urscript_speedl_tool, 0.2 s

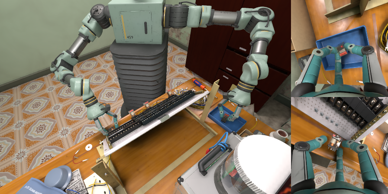R -223 612 347, 37 79 -50, -80 0 -60, 33, tips 0 -45 147, 14 8 147, -11 7 145. L 349 600 389, -29 89 -36, -75 2 66, 12, tips 0 22 145, 4 -9 142, -6 -9 142. Camera 631, -5 74 67, 100 7 0

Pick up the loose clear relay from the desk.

speedl(in_tool([0.000, 0.001, 0.003, 0.00, 0.00, 0.00]), a=5) # right
rq_move(184) # right
set_thumb([0.000, 0.000, 0.000]) # right
set_index([0.000, 0.000, 0.000]) # right
set_middle([-0.044, 0.014, 0.016]) # right
speedl(in_tool([0.000, 0.001, 0.003, 0.00, 0.00, 0.00]), a=5) # left
rq_move(198) # left
set_thumb([0.000, 0.000, 0.000]) # left
set_index([0.000, 0.000, 0.000]) # left
set_middle([0.000, 0.000, 0.000]) # left
